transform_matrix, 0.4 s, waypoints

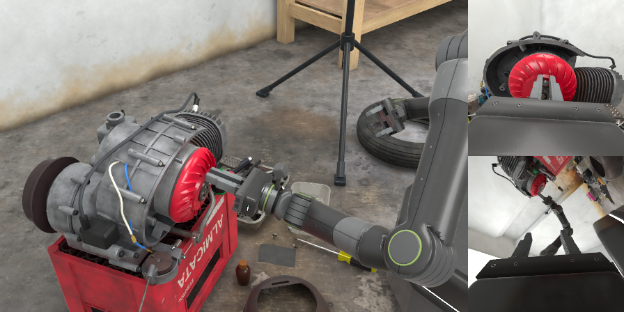R 456 -36 315, -21 95 23, -67 3 -74, 58. L 414 577 446, 85 49 19, 51 -86 -8, 13. Camera -333 1043 1117, 67 -47 -58, -60 -80 -4
right matrix: 0.707 -0.674 -0.214 0.456 0.313 0.027 0.949 -0.036 -0.634 -0.738 0.230 0.315; gripper: 0.058
left matrix: -0.127 0.508 0.852 0.414 -0.169 -0.857 0.486 0.577 0.977 -0.082 0.195 0.446; gripper: 0.013

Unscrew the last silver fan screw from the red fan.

right matrix: 0.707 -0.674 -0.214 0.456 0.314 0.028 0.949 -0.036 -0.634 -0.738 0.231 0.315
left matrix: -0.338 0.403 0.851 0.412 0.233 -0.840 0.490 0.581 0.912 0.364 0.190 0.445; gripper: 0.028
